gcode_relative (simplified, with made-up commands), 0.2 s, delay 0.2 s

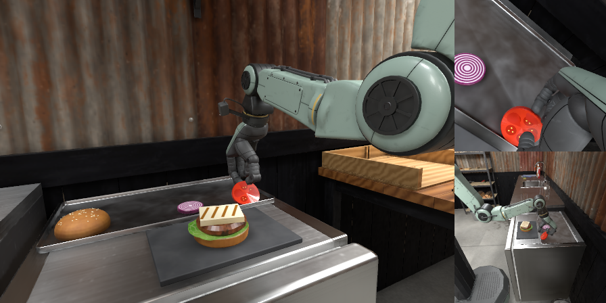R 653 -61 46, -29 3 -96, 95 -10 -29, 20, tips 23 29 128, 23 83 130, 8 52 89, -13 48 79. Camera 140 284 240, 86 -49 -16, -50 -86 -4

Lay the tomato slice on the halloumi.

G91 G1 X0.0 Y0.0 Z0.0 A0.0 B0.0 C0.0 S18.5
M100 (thumb) -0.2 -1.2 0.4
M100 (index) -0.2 3.4 0.4
M100 (middle) 0.5 -0.1 1.2
M100 (ring) 0.0 0.5 1.4
